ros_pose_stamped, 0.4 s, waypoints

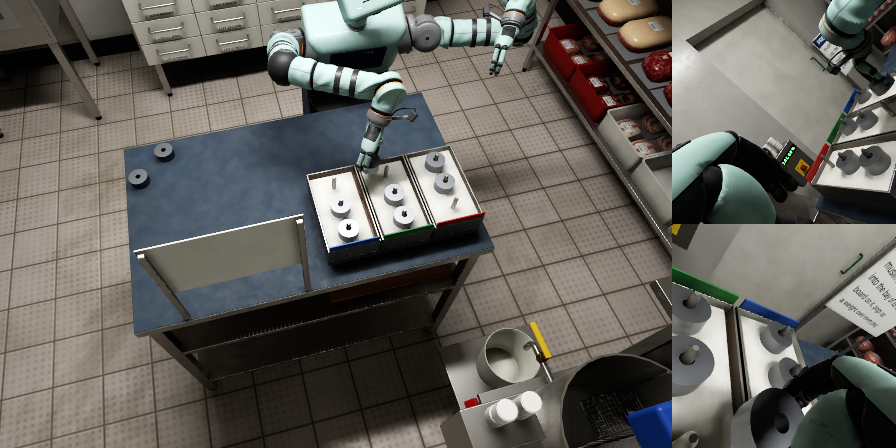R 630 -73 1003, 0 0 -100, 73 -68 0, 47, tips 12 10 104, 18 70 105, 3 70 105. L 471 312 1117, 38 -21 -90, -78 45 -44, 24, tips 12 -21 105, 18 -57 105, 4 -57 105. Base. Camera 1411 -333 2075, -49 10 -87, 20 98 0
right_pose: {position: {x: 0.6296, y: -0.0731, z: 1.0029}, orientation: {x: 0.917, y: 0.399, z: -0.003, w: 0.001}}
right_gripper: {position: 0.0472}
right_thumb: {thumb_x: 0.0125, thumb_y: 0.0102, thumb_z: 0.1044}
right_index: {index_x: 0.0179, index_y: 0.0704, index_z: 0.1053}
right_middle: {middle_x: 0.0027, middle_y: 0.0696, middle_z: 0.1051}
left_pose: {position: {x: 0.4713, y: 0.3117, z: 1.1166}, orientation: {x: -0.486, y: 0.845, z: -0.193, w: 0.114}}
left_gripper: {position: 0.0236}
left_thumb: {thumb_x: 0.0123, thumb_y: -0.0210, thumb_z: 0.1047}
left_index: {index_x: 0.0176, index_y: -0.0571, index_z: 0.1053}
left_middle: {middle_x: 0.0036, middle_y: -0.0573, middle_z: 0.1052}
base: {forward: 0.0000, left: 0.0000, turn_left: 0.000}

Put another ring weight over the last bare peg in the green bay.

right_pose: {position: {x: 0.6327, y: -0.0209, z: 0.9994}, orientation: {x: 0.915, y: 0.403, z: 0.001, w: -0.001}}
right_gripper: {position: 0.0328}
right_thumb: {thumb_x: 0.0153, thumb_y: 0.0404, thumb_z: 0.0964}
right_index: {index_x: 0.0170, index_y: 0.0487, index_z: 0.1014}
right_middle: {middle_x: 0.0040, middle_y: 0.0581, middle_z: 0.1023}
left_pose: {position: {x: 0.4710, y: 0.3117, z: 1.1168}, orientation: {x: -0.486, y: 0.845, z: -0.193, w: 0.114}}
left_gripper: {position: 0.0227}
left_thumb: {thumb_x: 0.0126, thumb_y: -0.0217, thumb_z: 0.1050}
left_index: {index_x: 0.0175, index_y: -0.0569, index_z: 0.1053}
left_middle: {middle_x: 0.0036, middle_y: -0.0573, middle_z: 0.1051}
base: {forward: 0.0001, left: 0.0001, turn_left: 0.000}
